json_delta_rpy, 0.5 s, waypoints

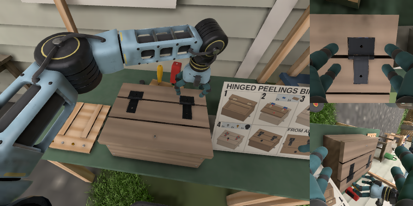R 273 -290 320, -8 82 -57, -20 54 82, 99, tips 19 -58 131, 19 58 131, -19 58 131, -19 -58 131. L 524 -72 221, 24 0 -97, 0 -100 0, 67, tips 19 42 131, 19 -42 131, -19 -42 131, -19 42 131. Base. Head 8 49. Camera 130 8 581, 65 9 -76, 14 -99 0

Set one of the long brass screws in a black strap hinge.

{"right": {"position": {"x": 0.2, "y": -0.1, "z": -0.1}, "rotation": {"roll": -0.1, "pitch": 0.0, "yaw": 0.0}, "thumb": {"thumb_x": 0.0, "thumb_y": -0.1, "thumb_z": 0.0}, "index": {"index_x": 0.0, "index_y": -0.6, "index_z": 0.2}, "middle": {"middle_x": 0.0, "middle_y": -0.3, "middle_z": -0.3}, "ring": {"ring_x": 0.0, "ring_y": -1.0, "ring_z": -0.1}}, "left": {"position": {"x": -0.1, "y": 0.1, "z": 1.1}, "rotation": {"roll": 0.1, "pitch": 0.0, "yaw": 0.0}, "grip": 0.88, "thumb": {"thumb_x": 0.0, "thumb_y": 17.5, "thumb_z": 1.0}, "index": {"index_x": 0.0, "index_y": -19.3, "index_z": 0.9}, "middle": {"middle_x": 0.0, "middle_y": -18.8, "middle_z": 0.9}, "ring": {"ring_x": 0.0, "ring_y": 18.4, "ring_z": 0.9}}, "base": {"forward": 0.0, "left": 0.1, "turn_left": 0.0}}
